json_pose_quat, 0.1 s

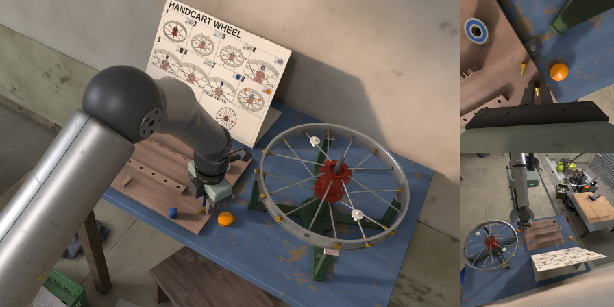R 596 -52 12, -1 0 -100, -44 -90 1, 11. Camera 37 -334 916, 61 26 -75, 48 -87 9
{"arm": {"position": [0.596, -0.052, 0.012], "rotation": [0.003, 0.974, -0.225, -0.003], "gripper": 0.011}}

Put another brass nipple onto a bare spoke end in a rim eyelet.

{"arm": {"position": [0.596, -0.052, 0.015], "rotation": [0.003, 0.974, -0.225, -0.002], "gripper": 0.000}}
